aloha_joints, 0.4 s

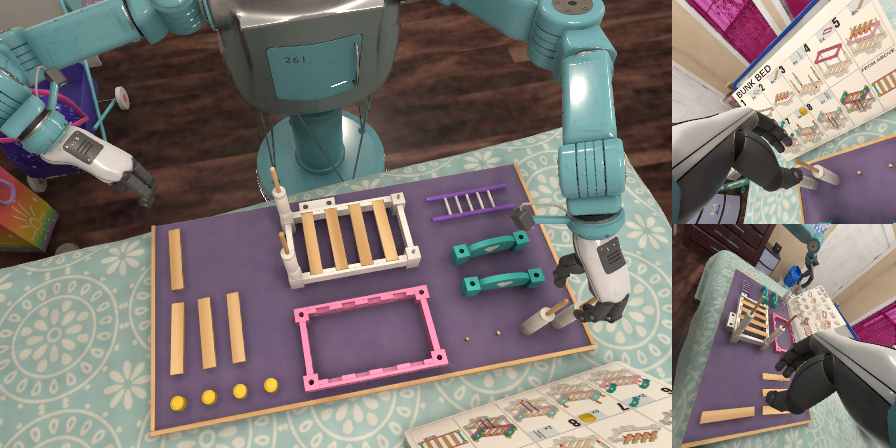R joints 88 78 -41 108 111 -85 -24, 489 -341 264, 1 0 -100, 54 84 0, 32, tips 15 24 124, 24 70 125, 6 70 125. L joints 118 30 -94 55 69 -70 48, 772 299 213, 0 0 -100, -94 -34 0, 35, tips 15 -22 124, 24 -72 126, 6 -72 125. Torso joints 121. Base. Camera 916 -65 876, -45 5 -89, 18 98 -3
[2.067, 0.523, -1.635, 0.952, 1.212, -1.220, 0.835, 0.37, 0.015, -0.022, 0.124, 0.024, -0.072, 0.126, 0.006, -0.072, 0.125, 1.539, 1.359, -0.716, 1.885, 1.940, -1.483, -0.423, 0.33, 0.015, 0.024, 0.124, 0.024, 0.070, 0.125, 0.006, 0.070, 0.125, 0.121, 0.000, 0.000, 0.000]

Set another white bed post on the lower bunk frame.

[2.010, 0.543, -1.642, 0.996, 1.167, -1.178, 0.893, 0.37, 0.015, -0.022, 0.124, 0.024, -0.072, 0.126, 0.006, -0.072, 0.125, 1.539, 1.359, -0.716, 1.884, 1.940, -1.483, -0.423, 0.33, 0.015, 0.024, 0.124, 0.024, 0.070, 0.125, 0.006, 0.070, 0.125, 0.121, 0.000, 0.000, 0.000]
